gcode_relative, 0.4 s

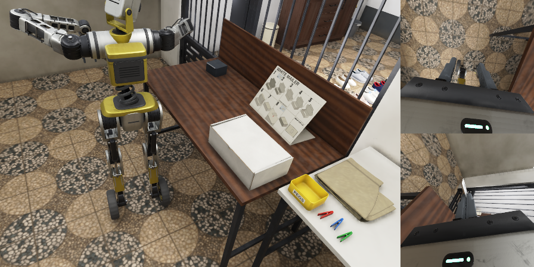R 467 -166 1027, 92 -12 -36, 36 -4 93, 0. L 343 152 1022, 17 0 -98, 1 -100 0, 50. Base. Camera -1319 181 1824, 69 -33 -64, -37 -93 8

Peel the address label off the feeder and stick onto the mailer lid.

T1 G91 G1 X-1.3 Y43.2 Z2.8 A0.5 B0.3 C6.1 S0.0
